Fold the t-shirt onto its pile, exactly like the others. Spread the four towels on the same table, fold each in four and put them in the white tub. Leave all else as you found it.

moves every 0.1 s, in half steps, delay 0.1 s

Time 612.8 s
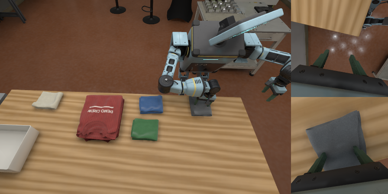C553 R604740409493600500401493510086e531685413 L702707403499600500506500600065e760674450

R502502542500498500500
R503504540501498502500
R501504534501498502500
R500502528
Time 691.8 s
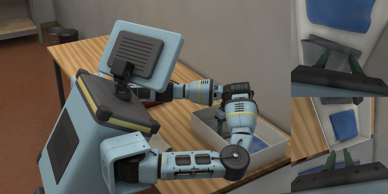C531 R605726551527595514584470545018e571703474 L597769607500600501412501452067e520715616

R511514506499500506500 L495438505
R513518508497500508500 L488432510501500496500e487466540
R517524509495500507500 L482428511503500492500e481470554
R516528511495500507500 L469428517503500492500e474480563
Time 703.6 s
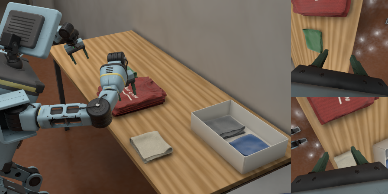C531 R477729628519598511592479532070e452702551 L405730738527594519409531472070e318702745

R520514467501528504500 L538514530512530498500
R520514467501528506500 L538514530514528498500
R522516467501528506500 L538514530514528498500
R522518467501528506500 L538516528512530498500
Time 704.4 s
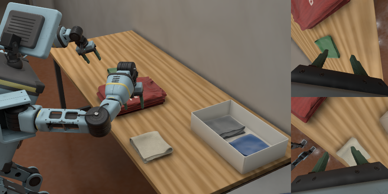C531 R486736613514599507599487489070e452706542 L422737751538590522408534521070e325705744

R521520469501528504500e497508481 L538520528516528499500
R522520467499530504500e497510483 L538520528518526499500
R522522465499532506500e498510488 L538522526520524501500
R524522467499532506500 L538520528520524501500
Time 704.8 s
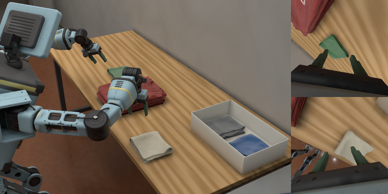C531 R491740606511599505594491467070e451708538 L430742758543587524416530544070e329707743

R524526467499530504500 L538522526520524499500
R524526465499532504500 L540524529520524499500
R522526465499532506500 L540526527520524499500
R522528465499530506500 L541526525520524499500
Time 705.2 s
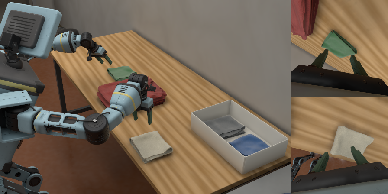C531 R496746598508600502583495445070e451710535 L439747764548583529426521563070e335709741

R524530467499530504500 L541526525520524499500
R524530467499532504500 L541526523520524499500
R524532465499532504500 L541528523520524499500
R524532465499532504500 L539530523520524501500
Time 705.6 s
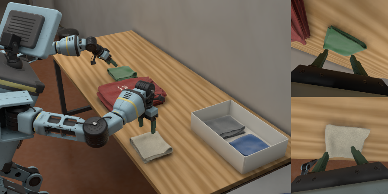C531 R501752590504600501568498426070e450713533 L448753769554578531439510579070e342712739

R521530469499528504500 L537528520518522501500
R519528473499524504500 L534524518516520499500
R516522478499520504500 L526520514512516498500
R510514485500514502500 L518514511510510500500
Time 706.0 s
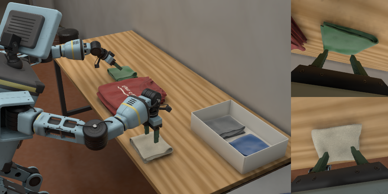C531 R506759584501600500551499414070e449715532 L456759773559574532453499588070e349715735

R505506493500508500500 L509506506
R503502496 L502502500502502500500
hold
hold
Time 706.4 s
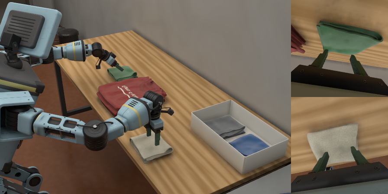C531 R507760582500600500546500411070e449716532 L458761774560573532457496590070e351716733

R500508502 L504506503
R499516504500502500500 L507514505500500498500
R501526504e500504502 L511524506
R503532505500504500500 L513530510502502498500
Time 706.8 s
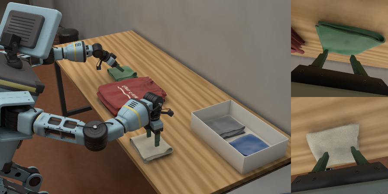C531 R507763583500600500546500411070e449717532 L459763775561573532457496590070e352717732

R503532507500504500500 L515532508
R501532506500504500500 L513530510503500496500
R501526504 L509522508503500496500
R500516500500502500500 L505514505
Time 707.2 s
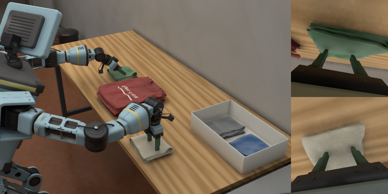C531 R508770584500600500543500410070e449719534 L462770777562571533458495590070e357720729

R500506500 L504506501
hold
hold
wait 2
R500504500 L502500500
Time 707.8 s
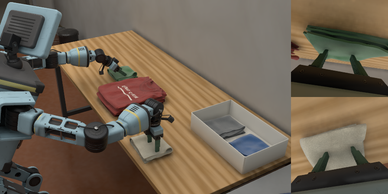C531 R508771584500600500543500410070e449720534 L462771777562571533458495591070e358722727

R500504500500498500500 L498502500500502502500
R500502500500492500500 L489504494497502508500
R500502500502486500500 L477506490494500513500
R500502500502480500500 L472508487493500515500
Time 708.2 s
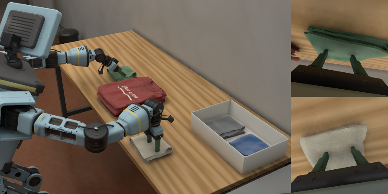C531 R508771584500600500546500411070e449720534 L461771776560574531459495591070e358721728

R498504500500476500500 L468512487491500519500
R498504502500472500500 L464514484488500522500
R498502502500470502500 L462516482488500522500
R498502500500472502500 L462518484488496522500
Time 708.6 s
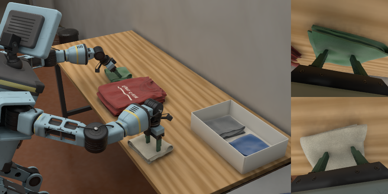C531 R507771584500600500562500422070e449720534 L454773773549583526459496591070e356720730

R498504502500472500500 L460520483488492522500
R496504501500470500500 L457522481486488522500
R496502501500470500500 L457522481486486522500
R494504501500470500500 L456522483488486522500
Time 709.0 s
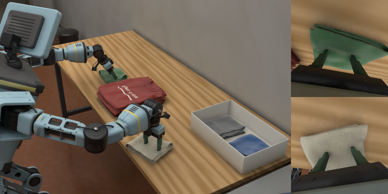C531 R507771584500600500577500437070e449720533 L445774769536591520453498588069e354718731

R494504501500472502500 L458522483488484522500
R496504501500472502500 L460522485487482520500
R496504501500474500500 L464520486487480516500
R494504501500478500500 L466518486490476515500
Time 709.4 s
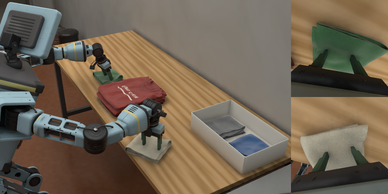C531 R506771584500600500589500454070e449720532 L438774766522596516442500582070e353717732

R494502501500480502500 L468518487490474513500
R496504499500480502500 L469516489490472511500
R496504499500480500500 L471514489488472510500
R494504501500480500500 L473514490488474510500
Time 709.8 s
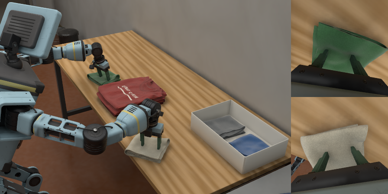C531 R505771584500600500595500468070e449720531 L432774763513598513427501569070e351717733

R494504501500480502500 L473512490490474511500
R494504499500480502500 L473512490490472511500
R494504499500480500500 L475510490490472509500
R494504501502482500500 L475510490491472507500
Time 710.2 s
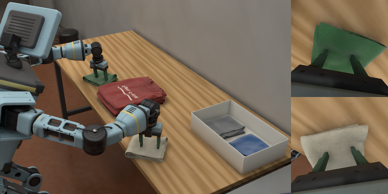C531 R503771584500600500598500482070e448720530 L427774761505600507415500553070e351717734

R494504501500482502500 L475510490493470505500
R494504499500482502500 L477508490495470503500
R492504499500482502500 L479508491496472501500
R492504499500482502500 L477508492496470501500
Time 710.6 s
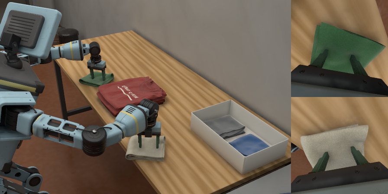C531 R502771584500600500600500495070e448720529 L422774759502600504406500533070e347717735

R494502499500482500500 L477508492496470501500
R494504499500482500500 L479506493496470501500
R492504499500482502500 L479506491496470501500
R492504499500482502500 L479508491498470502500
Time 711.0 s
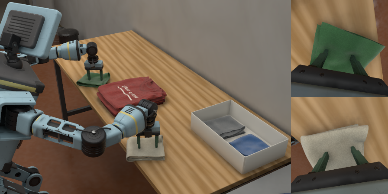C531 R501771583500600500600500508070e447720528 L418773757501600502401501512070e343718737

R492504499500482500500 L481506491498472502500
R492504497500480500500 L479506491498470502500
R492504497500480502500 L479506493498470502500
R490504496500480502500 L481506493498470500500
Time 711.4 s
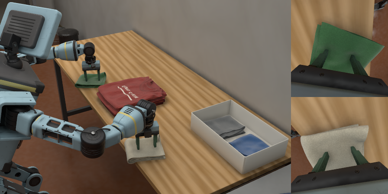C531 R499771583500600500598500522070e447720526 L413773755500600501401500490070e338719739

R488504496500478502500 L481506491498470500500
R488504496500478502500 L479506491498470502500
R490504496500480500500 L481506491500472502500
R490504498500482500500 L483506491500474500500
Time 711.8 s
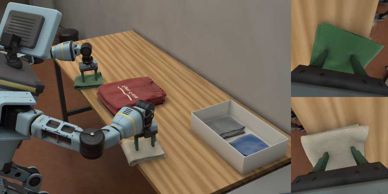C531 R497771582500600500593500537070e446720525 L409773754500600500405500468070e333720741

R490504498500486502500 L485506492498478500500
R492504497500488502500 L489504494498484502500
L494506497500490502500
hold
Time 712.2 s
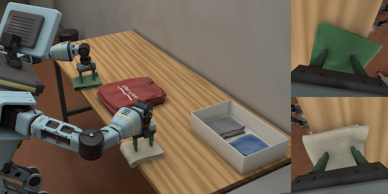C531 R496771582500600500589500546070e446720523 L406773752500600500411500455070e330721742

R498504500500498502500
hold
hold
L498504498500498500500
L496504497500494500500
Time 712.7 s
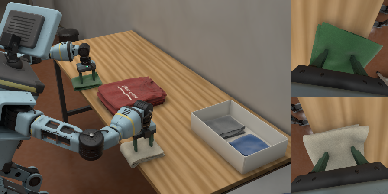C531 R496771582500600500589500546070e446720523 L406773752500600500411500454070e330721742

L494506497498492500500
L492506497498490500500
L493504495500488500500
L493504495500488500500
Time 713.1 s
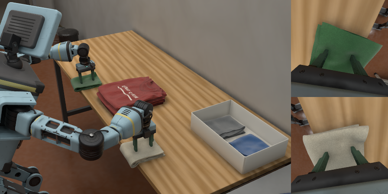C531 R496771582500600500589500546070e446720523 L405773752500600500414500450070e328721742

L491506494498488500500
L491504494498488500500
L492504497498490502500
L496504497500492502500
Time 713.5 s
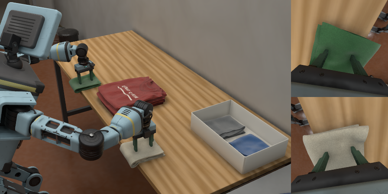C531 R496771582500600500589500546070e446720523 L403773751501600500418501442070e326721743

L498504498500494500500
hold
hold
hold
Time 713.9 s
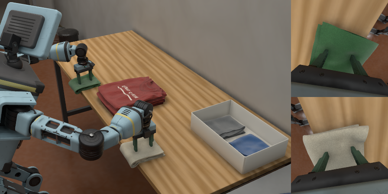C531 R496771582500600500589500546070e446720523 L403773750500600500421500439070e326721743

hold
R498484500 L500486498500502500500
R498464500 L498464498500504500500
R496452497500500498500 L496452497500508500500
R491450494 L492450497500510500500
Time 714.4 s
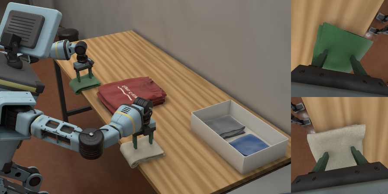C531 R495766582500600500588500547070e446719523 L402768750500600500419500441070e325720743

R470456485501500496500 L478456488503512496500
R452466474503500494500 L463464478503512494500
R435474465505500493500 L448474469503514494500
R426484460505500493500 L441484466505514493500
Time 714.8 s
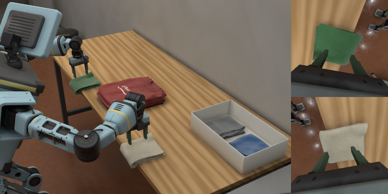C531 R488757578504600502588496546070e443716516 L396759747503600502414504449070e320717744

R424496459505500493500 L435498465506508491500
R423508461506500491500 L431510462506502489500
R423516461506500489500 L428518460506500487500
R427524462508498487500 L428524460504500487500
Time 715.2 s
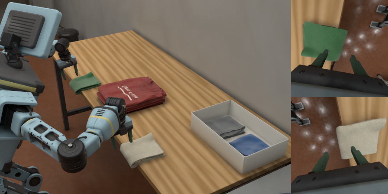C531 R470757569512599506588487546070e432713499 L381759739512599507413513453070e302715745

R440528468508498487500 L438528468504500487500
R457530475508500487500 L455530476506500487500
R478536486509502481500 L476536488511500482500
R491540494512500476500 L491540494514500476500
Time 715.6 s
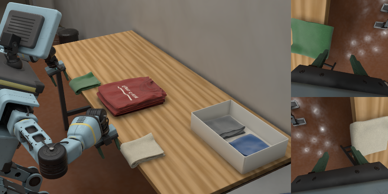C531 R459764562523597512585474545070e419708485 L369765732523597512415526455070e282710742

R496544497515500472500 L496544497515500472500
R498548498517500470500 L498548500515500470500
R500546498517500470500 L500546500515500470500
R502542500515500472500 L502540500515500472500
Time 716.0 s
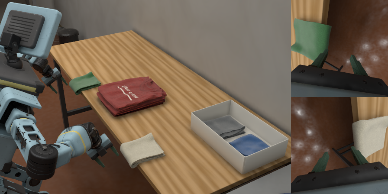C531 R458774562543587522577451541070e411704480 L368775732543587523423549459070e273707739

R504530503515500472500 L504530503515500472500
R504518503515500470500 L504518503517500470500
R504506501515498470500 L504506503517500470500
R506500501515498470500 L506500503517500472500
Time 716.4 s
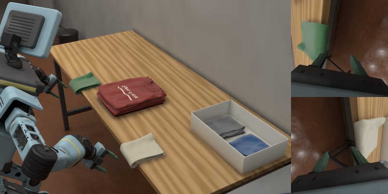C531 R458780562561573531564432534070e409703479 L369781732561573532436569466070e270706737

R508496503517500470500 L507498505517502472500
R507496505517500470500 L507496505515502470500
R508494503515500470500 L505494505515500470500
R506494503515500470500 L506494503517500470500
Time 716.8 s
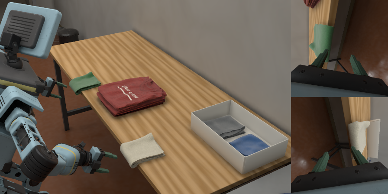C531 R460779563575553539547415525070e409705479 L370781733575554539453584475070e270707737

R505494505515500470500 L508494503517500470500
R507494505515500470500 L508492503517500470500
R507492505517500470500 L508492503515500470500
R506492503515500470500 L507492505515500472500
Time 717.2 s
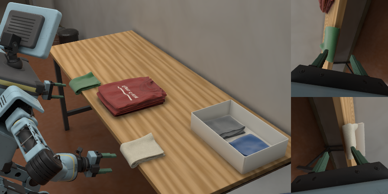C531 R461778564584530544527405514070e412710481 L371779734584530544473595486070e272712738

R506492503515500472500 L507492505514500474500
R507492505512500476500 L506494503514500476500
R506496503509500481500 L506496503511500482500e520524503
R504498503506500487500e514514512 L504496501506500487500
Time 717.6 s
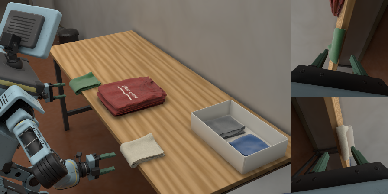C531 R462776565588509546507400504070e415717484 L373778734588509546492600496070e275719738

L504496501503500492500
hold
R498500498500500500500
hold
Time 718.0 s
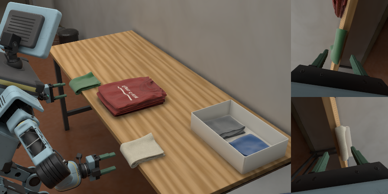C531 R463776565589504546503400502070e417719485 L373777735589504546497600498070e278721739

R500500500
R502500502
R508498503 L506498503
R513496506502500498500 L511498508502500498500
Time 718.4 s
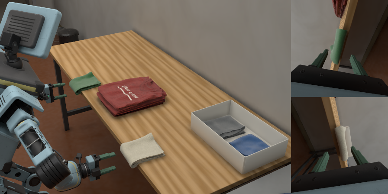C531 R463776565589504546503400502070e417719485 L374777735589504546497600498070e277721739

R519494509503500496500 L516496511503498496500
R524492512503500496500 L520496511503498496500
R528490513503500496500 L524496512503500496500
R530490515503498496500 L526494512503500496500
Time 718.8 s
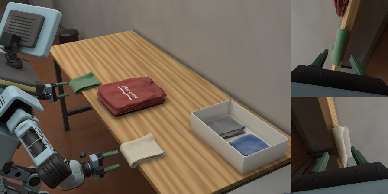C531 R468774567589501546501400500070e418720486 L377777737588501547499600500070e279723739

R532490515503498496500 L526494514501500494500
R532492515 L528494515501500494500
R534494518500500498500 L530496517503500496500
R534494518 L530496517502500498500
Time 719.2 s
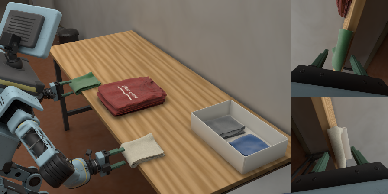C531 R475772570588498547499400499070e420721488 L384775740588497547503600501070e282725739

R524492514 L522492512
R513488508 L511486506
R506484503 L504480501
R502482500500500502500 L500474500497500504500
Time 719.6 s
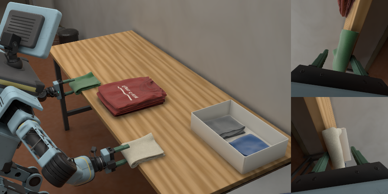C531 R479770573588498547498400499070e421722489 L388773742588496547503600502070e284726740

R502486500499500504500 L502478502497500506500
R504490503497500504500 L504486503497500504500
L502494500
L500498500500500502500
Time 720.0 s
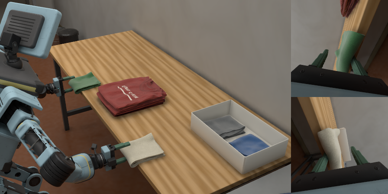C531 R480767573588500547500400500070e420719488 L388769743588500547500600500070e282723740

hold
hold
R500512500500500500460 L502512500500500500460
R500522500500500500460 L502522500500500500460
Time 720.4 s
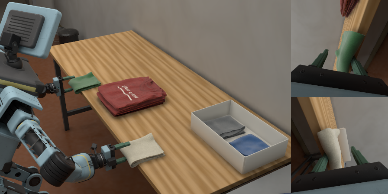C531 R480767573588500547500400500070e420719488 L388769743588500547500600500070e282722740

R500524500500500500460 L500524500500500500460
R498520500500500500460 L500522500500500500460
R500514498500500500462 L500516500500500500461
R500510500 L500508500
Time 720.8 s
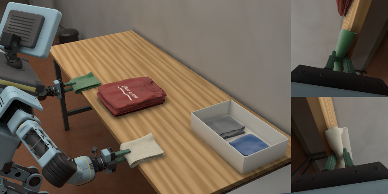C531 R480772573588500547500400500016e421722490 L389774742588500547500600500017e284725740

L500504500
hold
hold
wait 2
R502490500497502506500 L502490502497500504500
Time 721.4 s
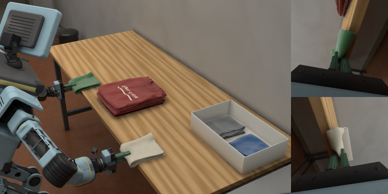C531 R480773573588500547500400500010e422723490 L389775743588500547500600500011e284726740

R504480501494502511500 L506478503494500511500
R506472501491500517500 L507468505491500517500
R506466501489500520500 L511464506489500518500
R506462503486500524500 L513462506486500522500
